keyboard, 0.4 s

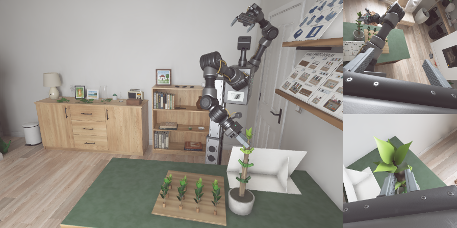R 381 448 965, 66 62 -43, -55 -1 -84, 21. L 465 -146 1557, -60 59 -54, -79 -35 50, 110. Base. Camera 1627, 0 29 96, 100 -1 0

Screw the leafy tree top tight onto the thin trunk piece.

R> w2 e34 x21
